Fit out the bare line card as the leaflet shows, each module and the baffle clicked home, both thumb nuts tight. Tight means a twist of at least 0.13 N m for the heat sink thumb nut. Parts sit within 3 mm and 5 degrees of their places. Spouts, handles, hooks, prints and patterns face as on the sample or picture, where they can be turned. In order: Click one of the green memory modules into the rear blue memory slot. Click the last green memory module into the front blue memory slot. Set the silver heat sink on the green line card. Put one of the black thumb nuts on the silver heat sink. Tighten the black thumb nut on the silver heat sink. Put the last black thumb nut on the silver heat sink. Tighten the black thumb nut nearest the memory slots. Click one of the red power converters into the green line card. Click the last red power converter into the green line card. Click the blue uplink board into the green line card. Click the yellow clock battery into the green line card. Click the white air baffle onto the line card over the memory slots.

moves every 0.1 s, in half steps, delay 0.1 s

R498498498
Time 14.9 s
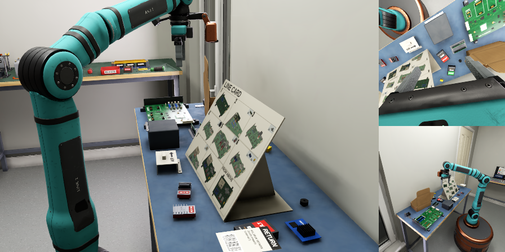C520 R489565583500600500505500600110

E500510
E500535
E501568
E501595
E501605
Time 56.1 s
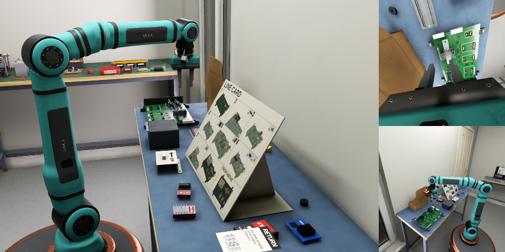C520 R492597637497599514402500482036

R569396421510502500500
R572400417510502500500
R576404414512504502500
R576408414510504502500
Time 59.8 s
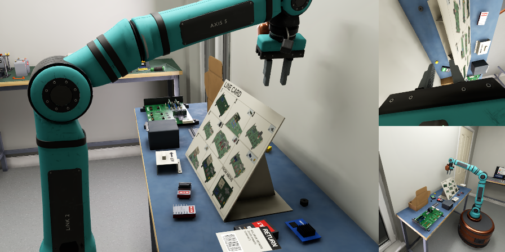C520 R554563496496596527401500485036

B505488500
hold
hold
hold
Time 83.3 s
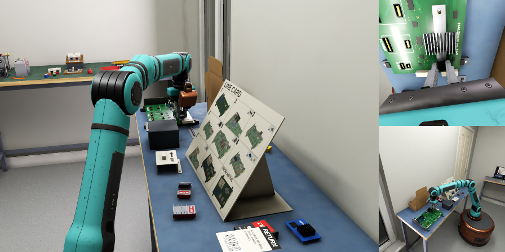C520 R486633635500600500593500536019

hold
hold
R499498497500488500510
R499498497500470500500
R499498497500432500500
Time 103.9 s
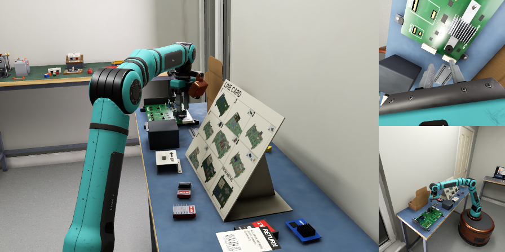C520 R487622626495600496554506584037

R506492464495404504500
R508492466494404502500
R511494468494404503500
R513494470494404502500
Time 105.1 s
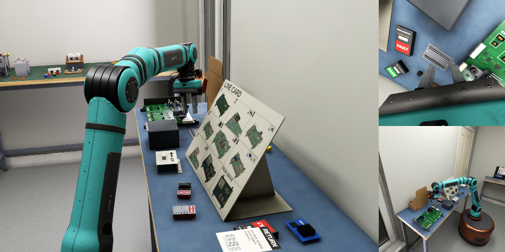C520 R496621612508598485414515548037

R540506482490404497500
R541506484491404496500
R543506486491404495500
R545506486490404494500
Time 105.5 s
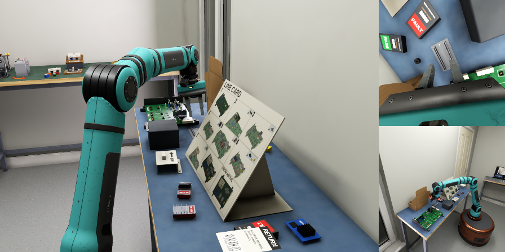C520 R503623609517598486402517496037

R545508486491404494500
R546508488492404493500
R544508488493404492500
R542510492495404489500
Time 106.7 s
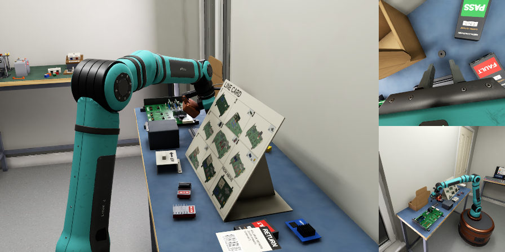C520 R523631606530593522510520402037

R506502499503474496500
hold
hold
hold
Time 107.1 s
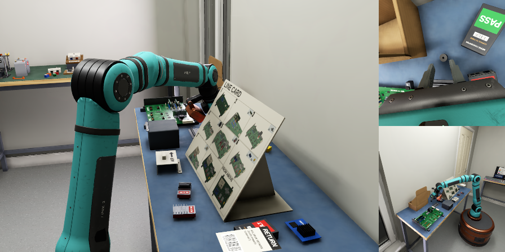C520 R525632606527592529530520407037

hold
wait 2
R504510499500502500500
R511524504498504499500
R520536504
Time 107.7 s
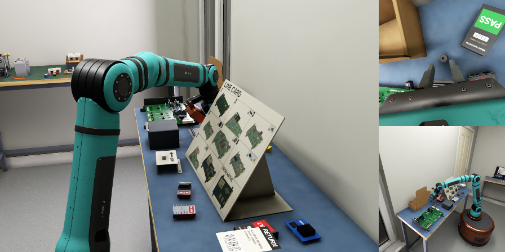C520 R526634607527592529530520407037

R521536507
R516526503
R508516500
hold
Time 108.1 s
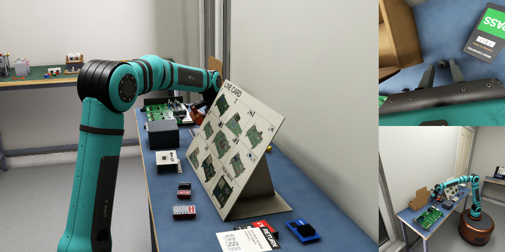C520 R529639608527592528529520406037

hold
hold
R498496499500500500463
hold
hold
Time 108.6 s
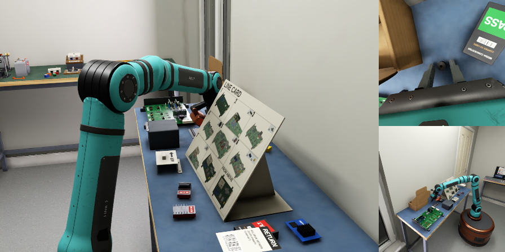C520 R529639608527592528529520406028

hold
hold
hold
R489478495502504501500
R478460491502508501500
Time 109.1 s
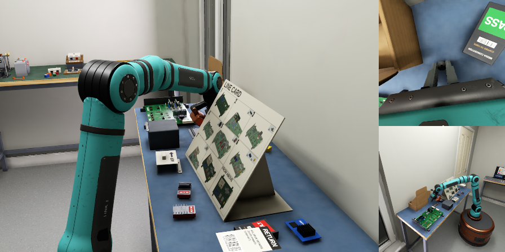C520 R529639608527592528529520406019

R460440486
R443432480498506499500
R421426478496502499500
R400420479494502498500
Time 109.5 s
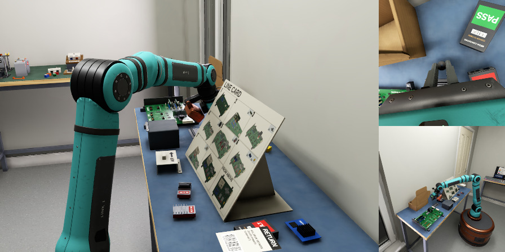C520 R523631606528592527525520405019

R384422492492502498500
R377430511490502497500
R377444536488502497500
R379456560488500497500
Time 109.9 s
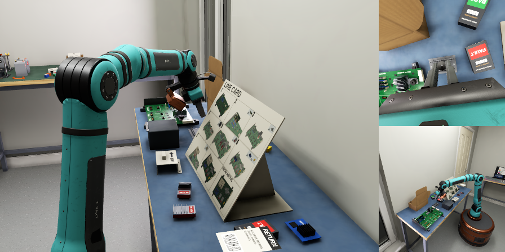C520 R505619605530593522524515404019

R387470579488500497500
R394482593488502497500
R404490604490502498500
R410498612490502498500
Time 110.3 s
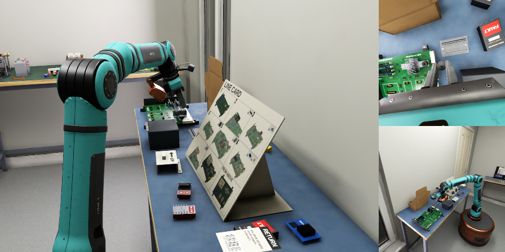C520 R487614618532594516524508403019

R422504619490502498500
R436512622488500497500
R463522627491500496500
R493532626491500496500
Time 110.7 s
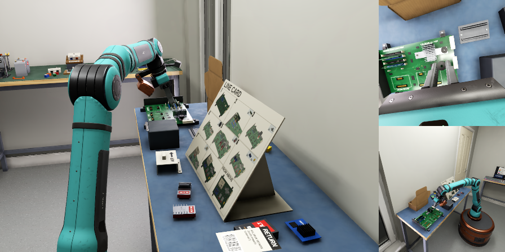C520 R475615637533594510523502403019

R524544617493502496500
R542554600492502498500
R541556571
R529552542
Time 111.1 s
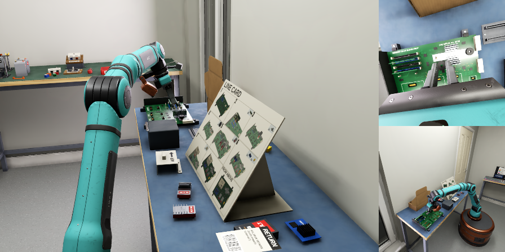C520 R478623656534594505522497403019

R512532519
R503514505
hold
hold
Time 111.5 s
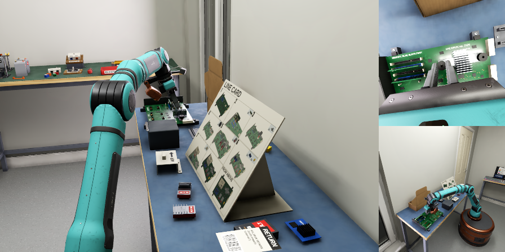C520 R481629660535594504522496403019

hold
R498498500
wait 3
R498500498500500498500
R498504498
R498508498
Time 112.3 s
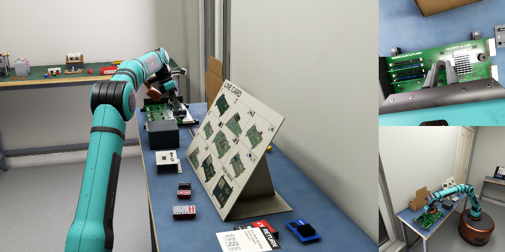C520 R481629660535594504522496403019

R498510498
R498510498
R498510498
R498508500
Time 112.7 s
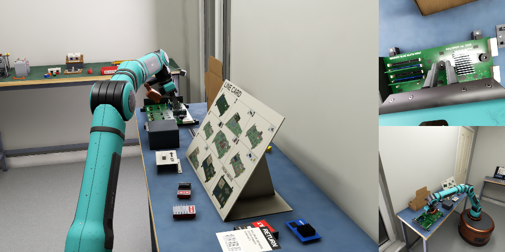C520 R481631660535594504522496403019

hold
R498502498
hold
hold
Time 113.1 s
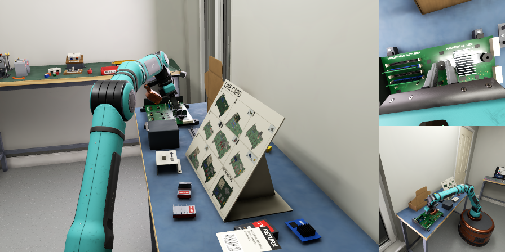C520 R481632660535594505522496403019

hold
R498500498498502500510
hold
hold
hold
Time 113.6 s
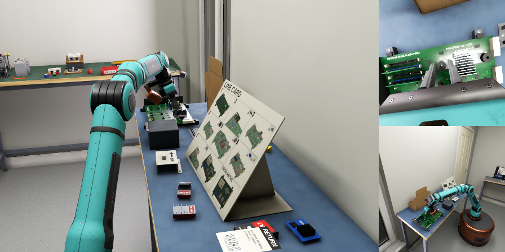C520 R481633660535594504522496402029

R498494498501498506500
R498496500498498518500
R498496500497498532500
R498498500496500544500
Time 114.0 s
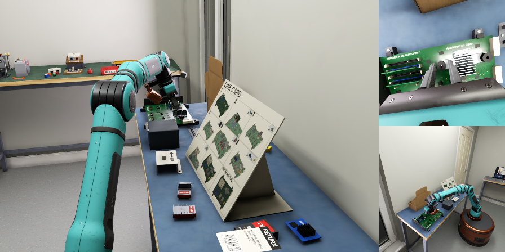C520 R481632660530595503523496403029

R499496498495500546500
R499496498496500544500
R499496498495480532500
R498496500495444519500
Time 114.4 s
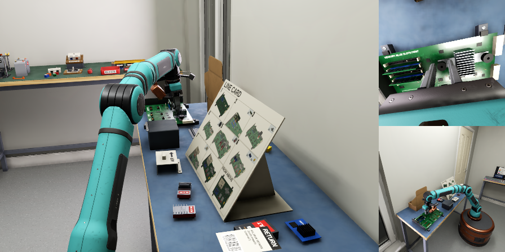C520 R481633660509600501523499403029

R497496497498410508500
R497496497499390502500
R499498497500400500500
R498498499500432500500
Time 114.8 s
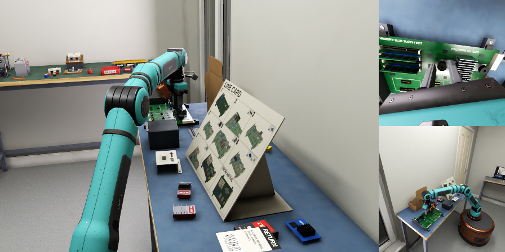C520 R481633660500600500559500419029

R499498499500466500483
hold
hold
hold
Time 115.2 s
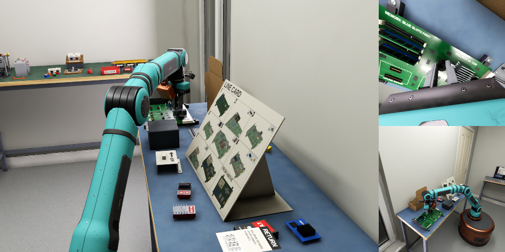C520 R481633660500600500580500440019

R499498498500524500492
R499498498500568500500
R499500498500612500500
R499500499500636500500
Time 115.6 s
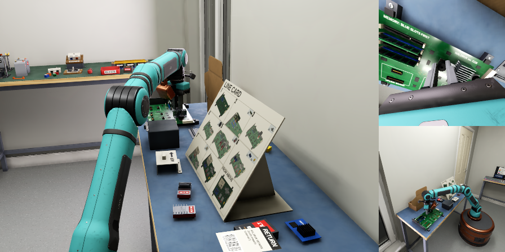C520 R481633660500600500572500431019

R498500499500646500500
R499500497500648500500
R499500498500648500500
R498500498500648500500
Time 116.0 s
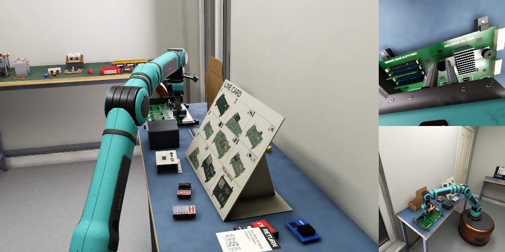C520 R481633660500600500503500400019

R498500498500648500500
R497500499500648500500
R499500498500648500500
R499500499500648500500
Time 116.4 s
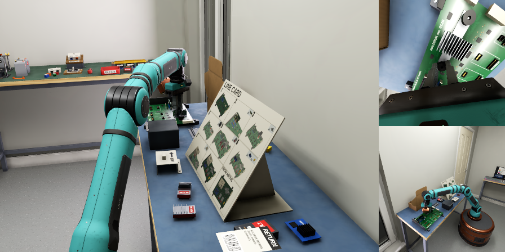C520 R481633660500600500428500430019

R498500499500648500500
R498500499500648500500
R498498500500648500500
R498498498500648500500
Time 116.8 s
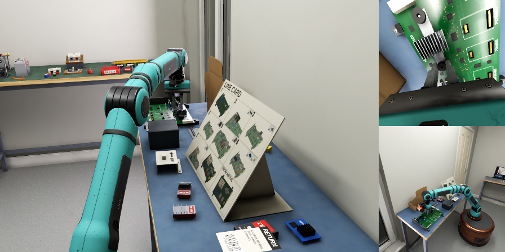C520 R481633660500600499400500506019

R498498499500650500500
R499498498500650500500
R499498498500648500500
R498498499500648500500
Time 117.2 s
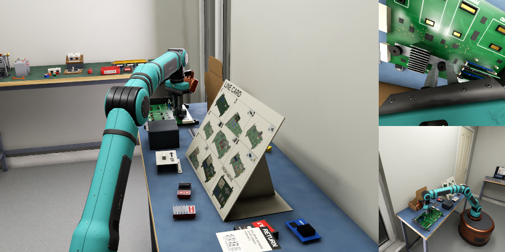C520 R481633660499600500437500578019

R498498499500648500500
R499498498501648498500
R498498498500648498500
R500498498500648500500
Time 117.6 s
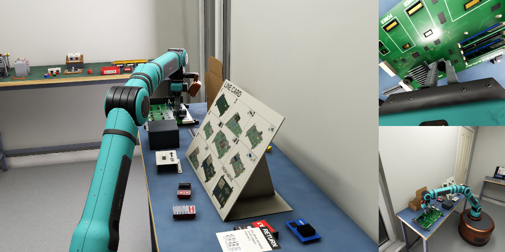C520 R481633660499600500515500599019

R499498498500648500500
R499498498500632500500
R499498499499590499500
hold
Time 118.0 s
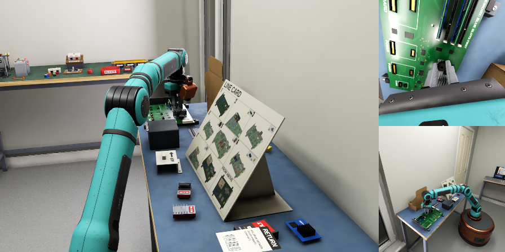C520 R481633660500600501582500557019

hold
R499498497500504500500
hold
hold
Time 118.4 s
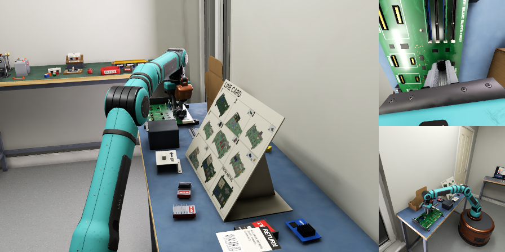C520 R481633660500600500592500539019

R499498497500488500510
R499496497500470500500
R499496497500432500500
R496494498501396498500
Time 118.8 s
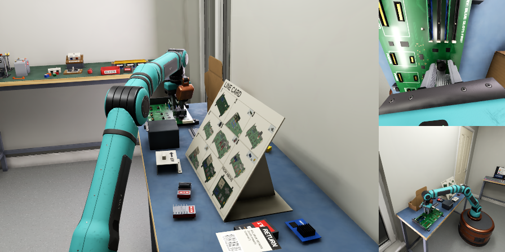C520 R481633660499600500588500547029

R497496498501370498500
R497496497500358500500
R499496498500356500500
R499498498500354500500
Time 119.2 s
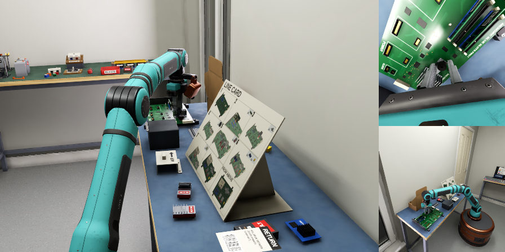C520 R481633660499600500537500593029

R498498499502354499500
R498498498502352500500
R498496498500352500500
R499496497500352500500
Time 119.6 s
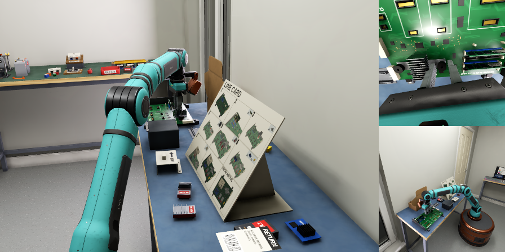C520 R481633660499600500457500590029

R498496499500354500500
R497496497500354500500
R498496497500354500500
R499498498500354500500
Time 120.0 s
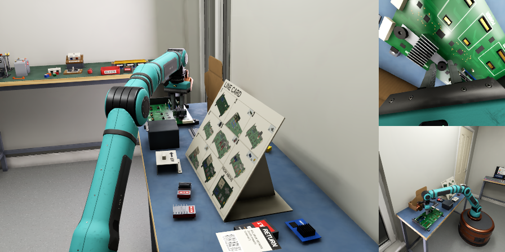C520 R481633660500600499405500530029

R500498498500354502500
R498498498502352502500
R498496498502352500500
R498496499500352500500
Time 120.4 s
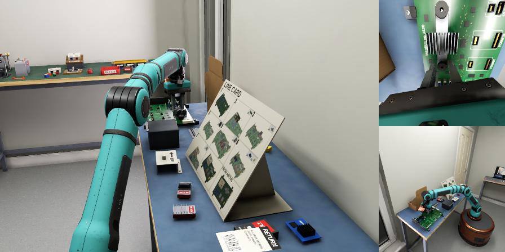C520 R481633660500600500413500450029

R498496499500354500500
R497498500500354500500
R499498498500354500500
R497496497500354500500
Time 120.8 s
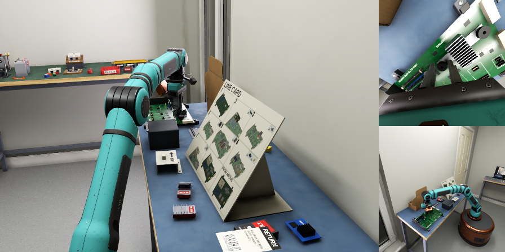C520 R481633660500600500477500403029

R498496498500352500500
R498496498500358500500
R499496498500380500500
R499496497500408500500
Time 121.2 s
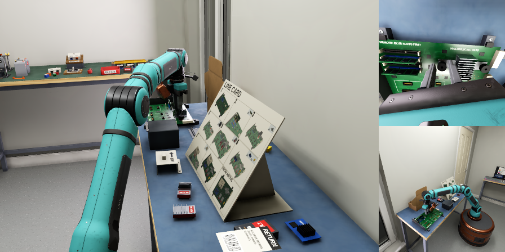C520 R481633660500600500555500417029

R498496499500442500500
R499498499500472500483
R497498500500514500500
R498498497499552498500
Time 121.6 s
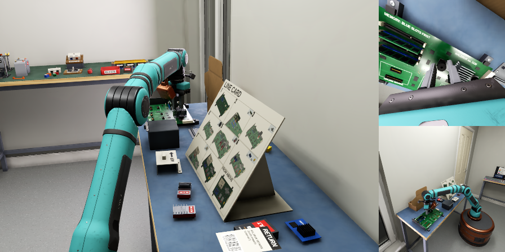C520 R481633660500600500579500439021

R497498497499594498500
R497498497500622500500
R497498497500638500500
R497498496500646500500
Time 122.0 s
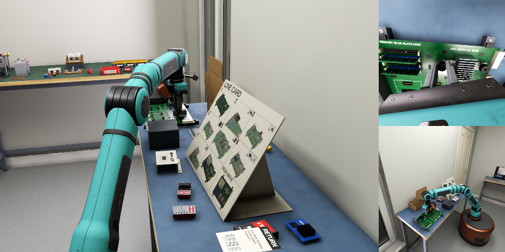C520 R481633660500600500539500408020

R499498497500648500500
R498498498500648500500
R498498498500648500500
R497498499500648500500
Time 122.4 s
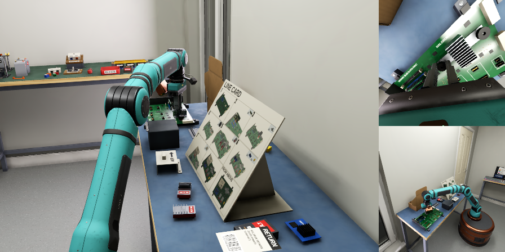C520 R481633660500600500459500409020

R497498499500648500500
R497498500500648500500
R498498499500648500500
R498498499500650500500
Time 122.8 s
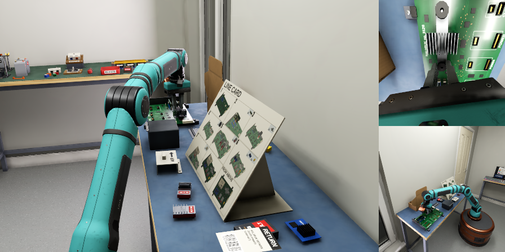C520 R481633660500600500405500469020

R498498500500650500500
R498498500500650500500
R498498500500648500500
R497498499500648500500
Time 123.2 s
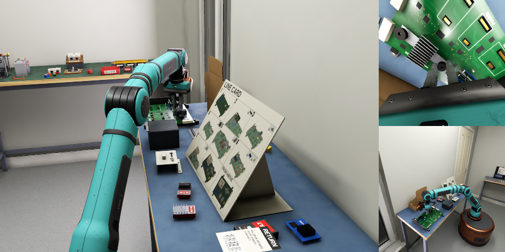C520 R481633660500600500413500549020

R499498498500648500500
R499498499500648500500
R498498499500648500500
R500498500500648500500
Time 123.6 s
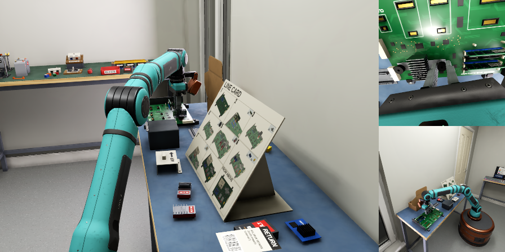C520 R481633660500600500478500597020

R500498498500648500500
R500498498500650500500
R499498498500650500500
R499498498500642500500
